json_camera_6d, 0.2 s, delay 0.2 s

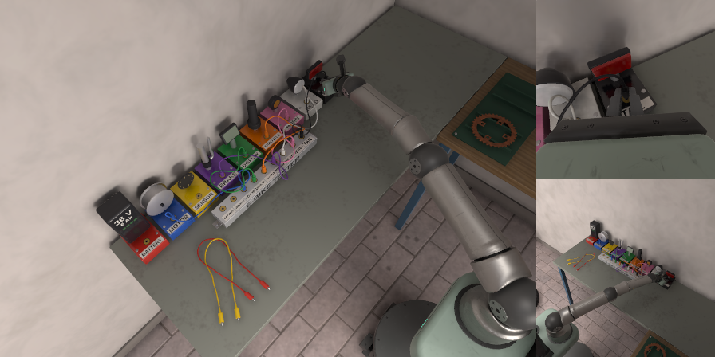R 221 -370 1407, -27 -34 90, 92 -36 14, 12. Camera 1117, -7 -50 -86
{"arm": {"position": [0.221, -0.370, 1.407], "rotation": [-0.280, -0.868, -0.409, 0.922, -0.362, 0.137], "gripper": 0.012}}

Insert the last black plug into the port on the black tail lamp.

{"arm": {"position": [0.224, -0.355, 1.431], "rotation": [-0.281, -0.868, -0.410, 0.922, -0.363, 0.137], "gripper": 0.000}}
